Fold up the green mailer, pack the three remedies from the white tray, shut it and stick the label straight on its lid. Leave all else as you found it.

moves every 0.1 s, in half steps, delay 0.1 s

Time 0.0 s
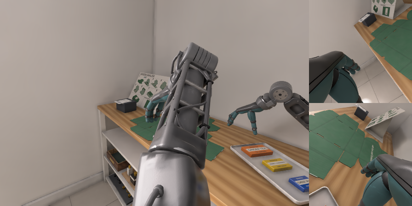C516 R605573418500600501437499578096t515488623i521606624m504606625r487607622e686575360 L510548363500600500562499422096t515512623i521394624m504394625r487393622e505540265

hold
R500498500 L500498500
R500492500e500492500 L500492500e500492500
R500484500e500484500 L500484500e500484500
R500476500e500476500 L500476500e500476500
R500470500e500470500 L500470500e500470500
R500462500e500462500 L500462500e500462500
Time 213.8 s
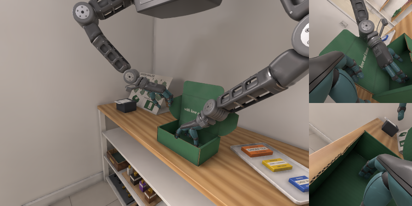C516 R541593408500600499430501571085t515495624i523593625m506598624r490540566e592481340 L511555438544589512414537536047t515484624i523422625m506422626r490460566e414452456

R510438477500502500500t500508501m500496501 L441526490467486510500
R510416480500502500500t500507501m500495501 L441528490467486510500
R514404472500504500500t500504500m500497500 L441528490467486510500
R532414453500512500500 L441528490467486510500
R547438432500520500500 L450524493472488510500
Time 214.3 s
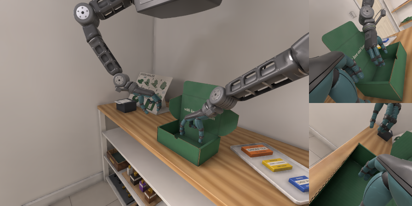C516 R544576402500600500431500573077t515501624i523592625m506593626r490540566e596470327 L495562434535593490408536514047t515484624i523422625m506422626r490460566e413451463

R558466418500526500500 L470514494
R566484412500530500500 L491506498496498502500
R567494407500532500500
R569496406500532500500
R567498407500532497500
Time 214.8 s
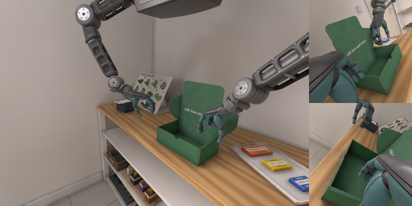C516 R558567383499600500449500586076t515502624i523592625m506593625r490540566e600450313 L489565433532593480406534505047t515484624i523422625m506422626r490460566e412451466

R572500411500530497500
R580502426499530499500
R591506458500526500500
R592512505500518500500
R590518546501510499500
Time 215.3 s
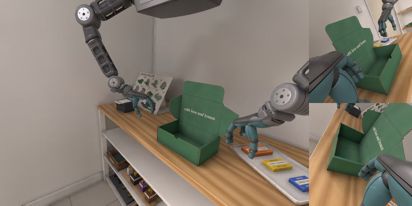C516 R577567364499600500472500596076t515502624i523592625m506593625r490540566e600437308 L489565433532593480406534505047t515484624i523422625m506422626r490460566e413451466

R584520571
R579520574499502499500
R575520573
R572518573e543530544
R573518571e541528547
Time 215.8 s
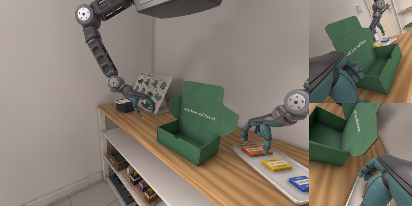C516 R598571378500600500477500597076t515502624i523592625m506593625r490540566e612443317 L489565433532593481406534505047t515484624i523422625m506422626r490460566e412451466

R573518571501502501500e541528550
R570522569e541528556
R563530565500502500500e534534558
R545542549
R526556528
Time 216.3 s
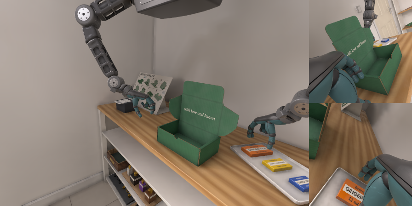C516 R615577395500600500478500598076t515502624i523592625m506593625r490540566e622450330 L489565433532593481406534505047t515484624i523422625m506422626r490460566e412451466

R507546507
hold
hold
hold
hold
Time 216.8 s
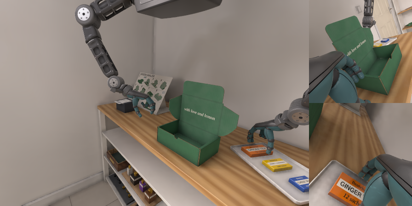C516 R618585398500600500478500598076t515502624i523592625m506593625r490540566e621457335 L489565433532593481406534505047t515484624i523422625m506422626r490460566e413451466

hold
R500500500
L501500499
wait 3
R506510508
R511516515500498500500
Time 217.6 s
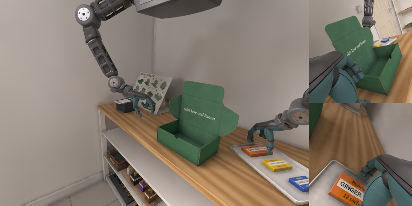C516 R618585398500600500478500598076t515502624i523592625m506593625r490540566e621457335 L489565433532593481406534505047t515484624i523422625m506422626r490460566e413451466

R509514514
hold
hold
hold
hold
R500502500
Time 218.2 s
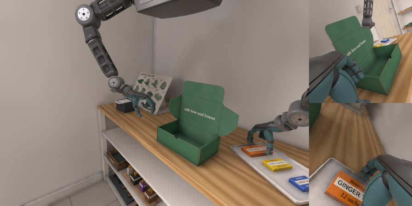C516 R620587400500600500477500597076t515502624i523592625m506593625r490540566e622459338 L489565433532593481406534505047t515484624i523422625m506422626r490460566e413451466

R500506500
R500510500
R500512500
R499512501
R499512501
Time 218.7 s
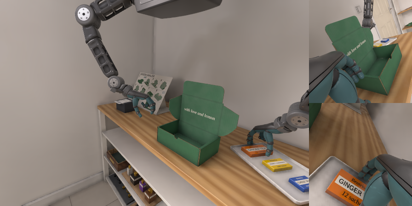C516 R620589400500600500477500597076t515502624i523592625m506593625r490540566e621460339 L489565433532593481406534505047t515484624i523422625m506422625r490460566e413451466

R500512500
R500512500
R500512500
R500512500
R500512500
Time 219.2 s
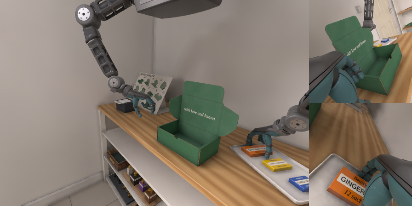C516 R620592400500600500477500597076t515502624i523592625m506592625r490540566e620463340 L489565433532593481406534505047t515484624i523422625m506422626r490460566e413451466

R500514500
R499498499
R499498499
hold
hold
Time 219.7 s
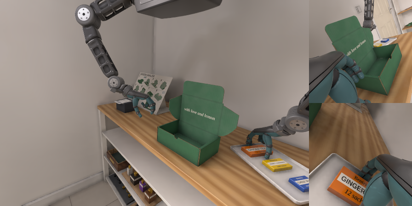C516 R620592400500600500477500597076t515502624i523592625m507592625r490540566e620463340 L489565433532593480406534505047t515484624i523422625m506422626r490460566e413452466

hold
hold
R500498500
R500496500
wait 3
Rt500506500i500495500m500495500
hold
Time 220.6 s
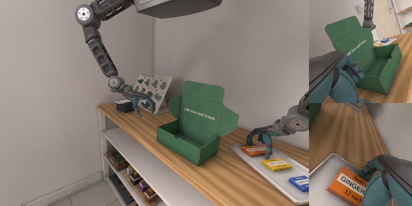C516 R620592400500600500477500597076t515502624i523592625m506592625r490540566e620463340 L489565433532593481406534505047t515484624i523422625m506422626r490460566e413451466

Rt500505500i500495500m500495500
Rt500505500i500495500m500495500
Rt500505500i500495500m500495500
Rt500505500i500495500m500495500
Rt500504500i500495500m500495500
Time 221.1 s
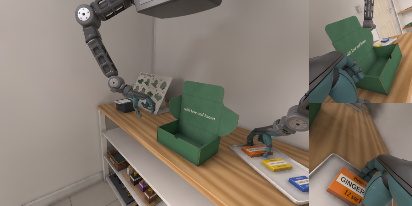C516 R620592400500600500477500597059t515510624i523584625m506584625r490540566e620463340 L489565433532593481406534505047t515484624i523422625m506422626r490460566e413451466

Rt500499500i500499500m500495500
Rt500503500m500499500
Rt500509500i500498500m500498500r500500499
Rt500515499i500494500m500496499r500500497
Rm500494499
Rt500513498i500492499m500492498r500500497
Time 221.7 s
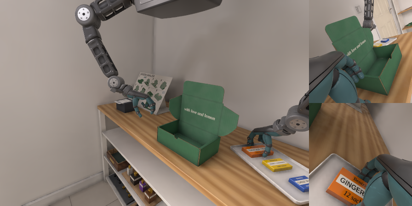C516 R620592400500600500477500597054t515513625i524582626m506582626r490541565e620463340 L489565433532593481406534505047t515484624i523422625m506422626r490460566e413451466

Rr500500497
hold
Rt501514499r500500497
hold
Rt502514499m499494499r500501497
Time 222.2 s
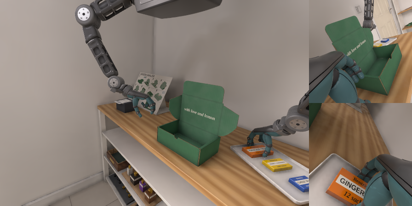C516 R620592400500600500477500597053t515513624i524580625m507581625r490541559e620463340 L489565433532593481406534505047t515484624i523422625m506422626r490460566e413451466

hold
hold
R500498500r500501499
R500482500
R499462499
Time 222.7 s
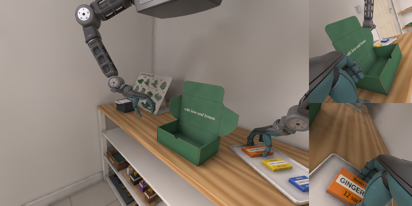C516 R620591400500600500477500597053t516513624i524580625m506581625r490542557e620463340 L489565433532593481406534505047t515484624i523422625m506422626r490460566e413451466

R491434489
R481416480
R467408465
R458414457
R449438449
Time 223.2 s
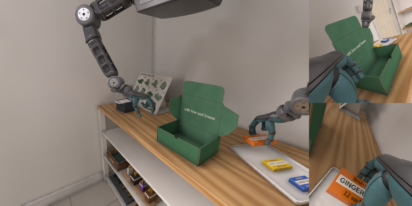C516 R615573396500600500478500597053t516513624i524580625m506581625r490542557e623449331 L489565433532593480406534505047t515484624i523422625m506422626r490460566e413451466

R449462449
R446480449
R446490446e467482465
R442498442
R440502438500498500500
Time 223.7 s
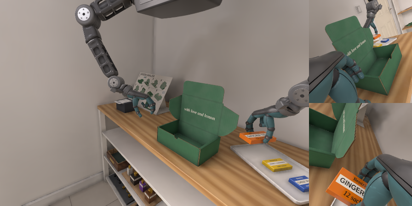C516 R602566383500600500477500597053t516513624i524580625m506581625r490542557e616439319 L489565433532593480406534505047t515484624i523422625m506422626r490460566e413451466

R430502429e456490466
R422502422e451486464
R414502422500498500500
R408502438501494499500
R404502481503484494500
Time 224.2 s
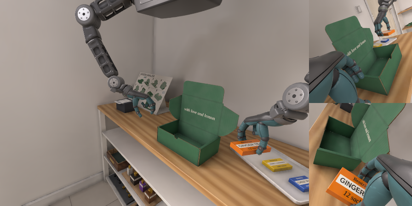C516 R583566365500600500475500597053t516513624i524580625m506581625r490542557e605436310 L489565433532593480406534505047t515484624i523422625m506422626r490460566e413451466

R405502525505476491500
R413502564507472490500
R422502581507470490500
R428500592505470491500
R428500592505470491500
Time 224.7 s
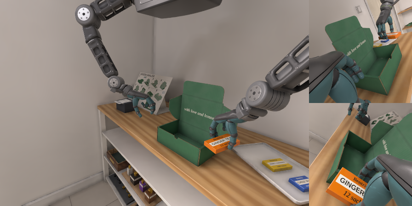C516 R562567376507600506455498589053t516513624i524580625m506581625r490542557e590443306 L489565433532593481406534505047t515484624i523422625m506422626r490460566e413451466

R430500590507470490500
R428502589507470490500
R430502590507470490500
R438500581505474491500
R461498549503484494500
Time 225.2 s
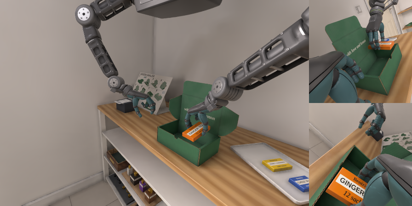C516 R545567399514598513434500575053t516513624i524580625m506581625r490542557e582459313 L489565433532593481406534505047t515484624i523422625m506422625r490460566e413451466

hold
hold
R501500499
R500502500501500501500
R507522501500502503500
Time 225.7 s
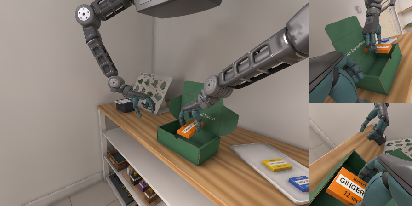C516 R541567403515598514430500572053t516513624i524580625m506581625r490542557e580463316 L489565433532593481406534505047t515484624i523422625m506422626r490460566e413451466

R516548501496506504500
R520566502495508506500
R517566502495508506500
R513560501493504507500
R507554501493502507500t500514498i498493499m501494499r500501499
